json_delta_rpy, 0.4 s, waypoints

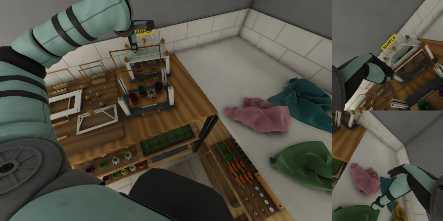R 427 -300 287, 0 0 -100, 98 20 0, 81, tips 13 -10 103, 18 89 104, 3 90 105. L 546 319 252, 11 8 -99, -81 -57 -14, 0, tips 13 -34 104, 20 -43 106, 6 -44 105. Base. Head 20 47. Camera 155 27 493, 50 23 -83, 34 -94 -6

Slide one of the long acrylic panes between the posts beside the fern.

{"right": {"position": {"x": 0.1, "y": -0.1, "z": -0.1}, "rotation": {"roll": -0.1, "pitch": 0.0, "yaw": 0.0}, "thumb": {"thumb_x": 0.0, "thumb_y": 0.1, "thumb_z": 0.0}, "index": {"index_x": 0.0, "index_y": -0.1, "index_z": 0.0}}, "left": {"position": {"x": 1.6, "y": 1.2, "z": -72.2}, "rotation": {"roll": -1.8, "pitch": 1.0, "yaw": 3.0}, "thumb": {"thumb_x": 5.8, "thumb_y": -29.9, "thumb_z": -17.0}, "index": {"index_x": -4.4, "index_y": 17.1, "index_z": -8.1}, "middle": {"middle_x": -1.8, "middle_y": 13.3, "middle_z": -7.8}}, "head": {"pan": -0.1, "tilt": 0.0}}
